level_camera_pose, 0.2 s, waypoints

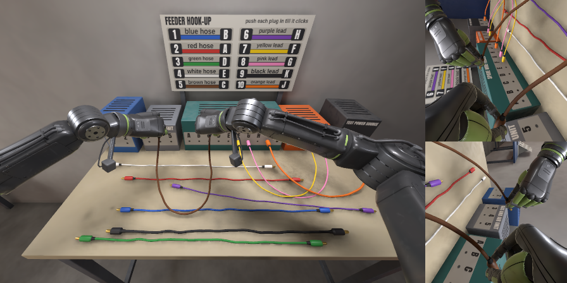R -9 321 463, 7 68 73, -99 -1 11, 3, tips 14 34 125, 16 58 126, 7 45 63, -10 43 56, -22 42 51. L -190 325 463, -9 63 77, -99 2 -13, 3, tips 17 -34 124, 16 -59 124, 7 -45 63, -10 -43 56, -22 -42 51. Base. Camera 516, 0 62 79, 100 0 0
R498580366507568573401499511003t500500500i500500500m500500500r500500500l500500500 L453581366491563577401502487003t500500500i500500500m500500500r500500500l500500500 B500500500

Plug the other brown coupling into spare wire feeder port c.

R496592374503571571400499505000t506531487i506469484 L453592373496569572400501494000t504474489i504525488r499500500l501501501
